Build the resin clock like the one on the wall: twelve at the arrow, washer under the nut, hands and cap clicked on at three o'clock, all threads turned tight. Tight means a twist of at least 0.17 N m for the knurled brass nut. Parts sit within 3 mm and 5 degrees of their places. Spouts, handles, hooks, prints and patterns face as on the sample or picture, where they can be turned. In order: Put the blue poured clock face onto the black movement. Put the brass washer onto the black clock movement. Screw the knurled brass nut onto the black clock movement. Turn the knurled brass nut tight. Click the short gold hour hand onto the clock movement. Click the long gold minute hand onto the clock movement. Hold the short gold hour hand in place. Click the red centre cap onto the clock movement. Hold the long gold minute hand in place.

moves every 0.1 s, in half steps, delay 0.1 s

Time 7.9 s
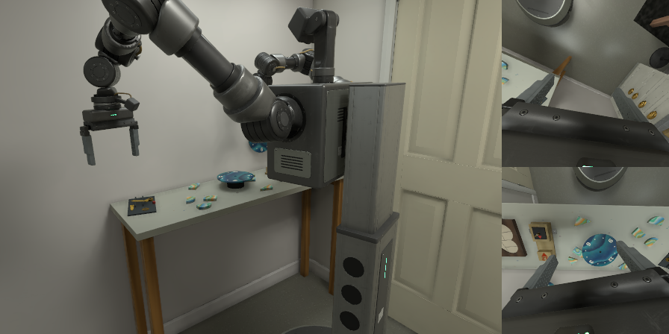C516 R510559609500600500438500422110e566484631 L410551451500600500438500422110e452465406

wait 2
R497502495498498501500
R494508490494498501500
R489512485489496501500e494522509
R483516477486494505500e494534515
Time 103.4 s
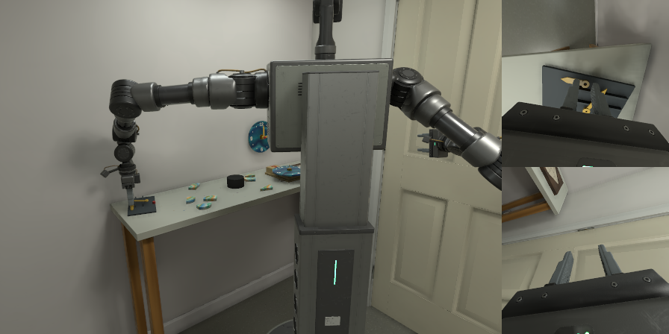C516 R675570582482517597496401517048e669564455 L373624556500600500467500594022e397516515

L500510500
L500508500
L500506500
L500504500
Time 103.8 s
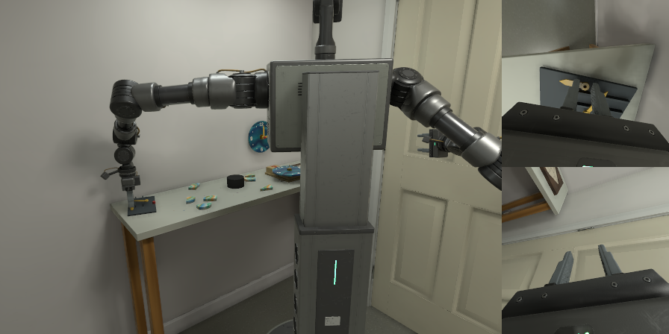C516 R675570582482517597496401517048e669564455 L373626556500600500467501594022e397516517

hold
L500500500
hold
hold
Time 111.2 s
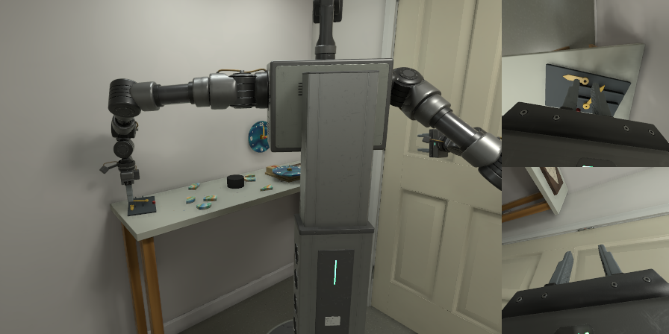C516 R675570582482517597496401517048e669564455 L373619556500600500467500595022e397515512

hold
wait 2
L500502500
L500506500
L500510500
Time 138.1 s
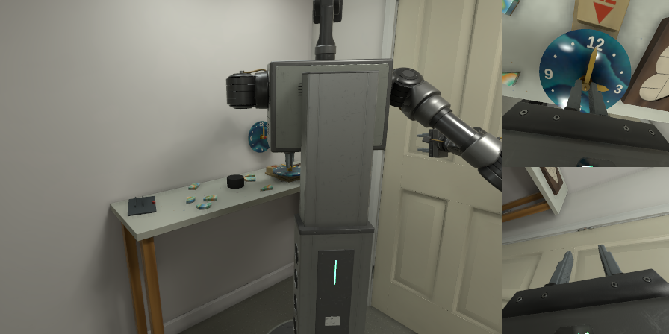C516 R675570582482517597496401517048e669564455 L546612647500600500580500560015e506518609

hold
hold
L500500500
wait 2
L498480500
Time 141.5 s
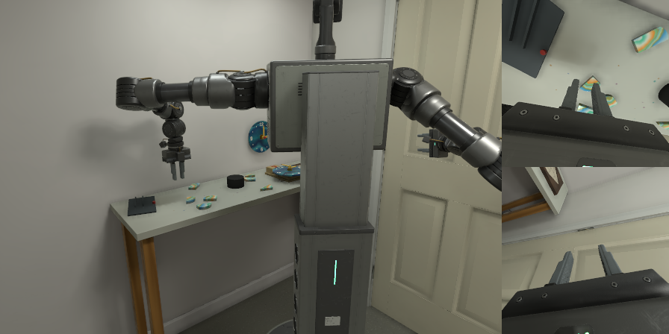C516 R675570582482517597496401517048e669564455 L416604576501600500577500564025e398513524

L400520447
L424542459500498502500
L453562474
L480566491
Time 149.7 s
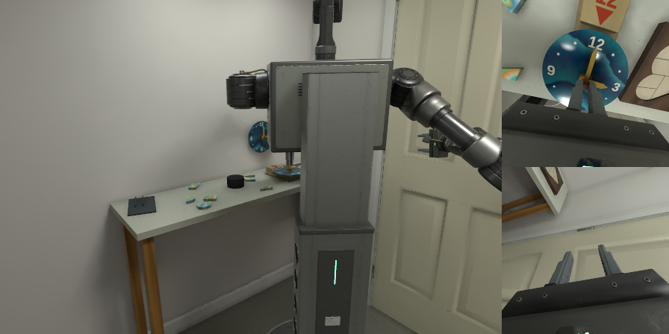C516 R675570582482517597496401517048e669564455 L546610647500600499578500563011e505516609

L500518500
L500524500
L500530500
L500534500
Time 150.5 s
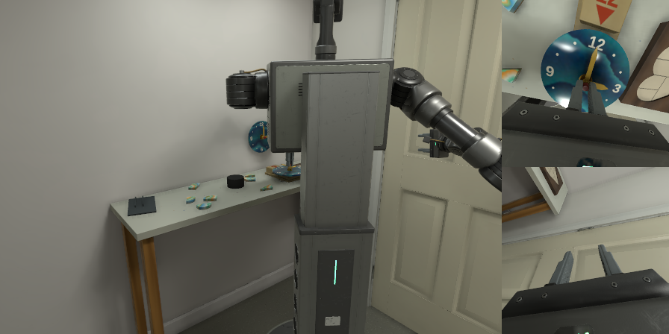C516 R675570581482517597496401516048e669564455 L546611647500600500578500563011e506517609

L500524500
L500516500
L500508500
L500500500
hold
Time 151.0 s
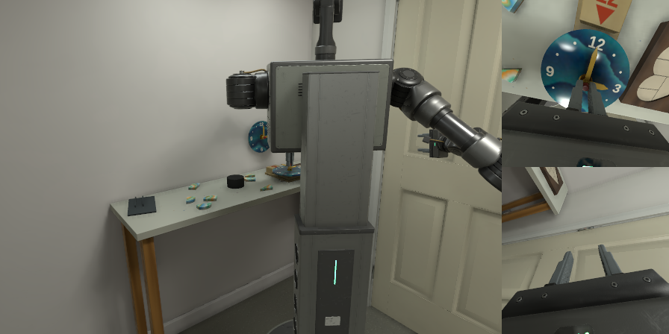C516 R675570582482517597496401517048e669565455 L546611647500600500578500563011e506517609

hold
hold
L500500500500502500510
hold
L500500500500500500500
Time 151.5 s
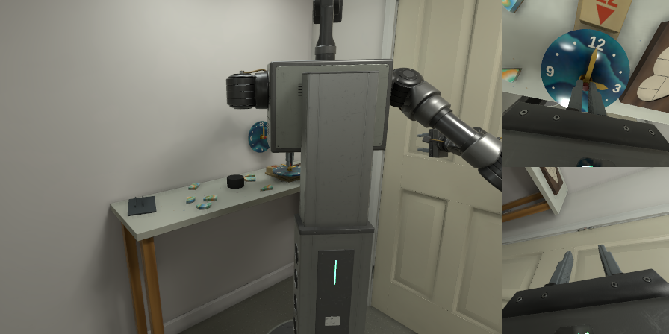C516 R675570582482517597496401517048e669564455 L546611647500600500578500562011e506517609

L500500500
hold
hold
L500484500500500500539
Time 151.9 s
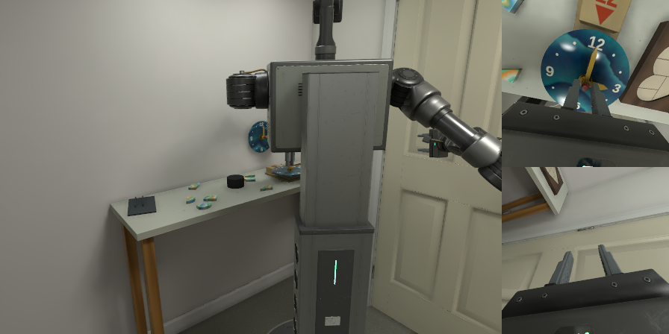C516 R675570582482517597496401517048e669564455 L546611647500600500578500562021e506517609

L500464498
L506440491
L516430475
L535438451e494448501
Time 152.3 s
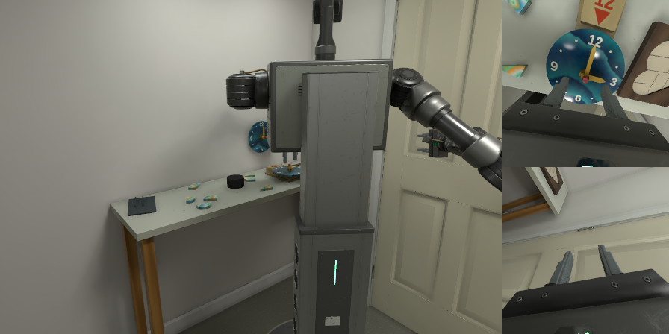C516 R675570582482517597496401517048e669564455 L547603646500600500578500562060e504512609

L552458430500502500500e507450498
L561476420e522466495
L555486425e522480495
L543492441
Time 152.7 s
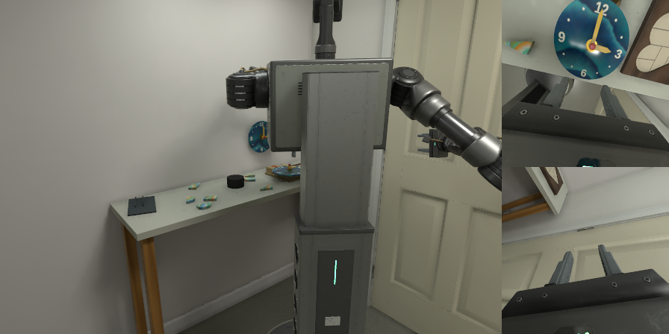C516 R675570582482517597496401517048e669564455 L557595633500600500579500562060e505503609

L530492460
L515496479
hold
hold
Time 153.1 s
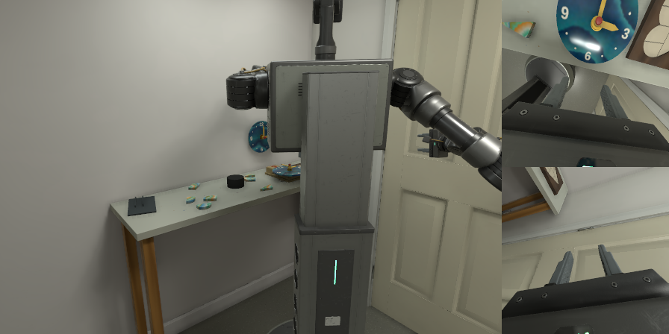C516 R675570582482517597496401517048e669564455 L563593626500600500579500562060e509502608

hold
hold
hold
hold
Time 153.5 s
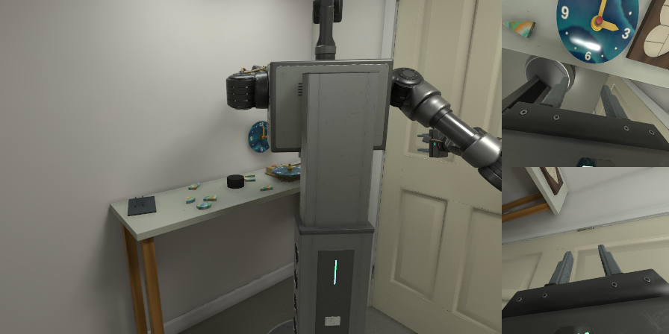C516 R675570582482517597496401517048e669564455 L563593626500600500579500562060e509502608

hold
hold
hold
hold
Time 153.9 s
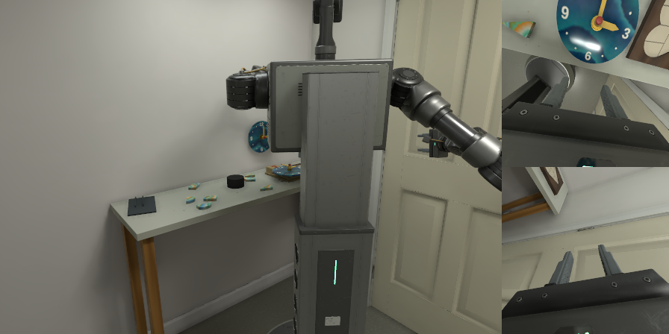C516 R675570582482517597496401517048e669564455 L563593626500600500579500562060e509502608

done
